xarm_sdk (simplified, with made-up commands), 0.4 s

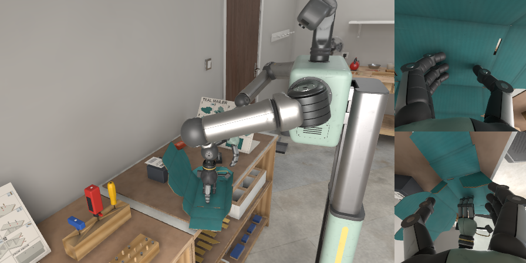R 438 -139 948, 28 40 -87, -96 14 -24, 103, tips 0 -61 145, 23 60 147, 0 60 147, -23 60 147. L 449 49 849, 4 0 -100, -23 97 -1, 47, tips 0 35 144, 23 -36 145, 0 -30 146, -23 -30 146. Base. Camera 86 1073 1654, 34 -85 -40, -93 -36 -3
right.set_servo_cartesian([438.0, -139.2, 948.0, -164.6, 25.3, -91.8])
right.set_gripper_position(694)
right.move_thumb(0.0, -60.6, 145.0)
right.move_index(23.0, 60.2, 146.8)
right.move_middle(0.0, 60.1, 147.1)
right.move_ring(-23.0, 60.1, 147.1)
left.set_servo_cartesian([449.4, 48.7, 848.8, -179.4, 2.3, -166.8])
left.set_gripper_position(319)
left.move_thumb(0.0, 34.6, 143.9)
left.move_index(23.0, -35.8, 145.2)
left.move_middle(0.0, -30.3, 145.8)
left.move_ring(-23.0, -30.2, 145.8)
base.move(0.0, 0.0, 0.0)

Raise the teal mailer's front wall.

right.set_servo_cartesian([438.7, -139.2, 947.6, -164.7, 25.2, -91.9])
right.set_gripper_position(850)
right.move_thumb(0.0, -79.0, 142.8)
right.move_index(23.0, 78.6, 143.8)
right.move_middle(0.0, 78.6, 144.0)
right.move_ring(-23.0, 78.8, 144.0)
left.set_servo_cartesian([448.0, 50.3, 838.3, -179.5, 2.8, -167.0])
left.set_gripper_position(214)
left.move_thumb(0.0, 30.0, 143.8)
left.move_index(23.0, -32.3, 146.0)
left.move_middle(0.0, -30.4, 145.9)
left.move_ring(-23.0, -30.3, 145.8)
base.move(0.1, 0.0, 0.0)
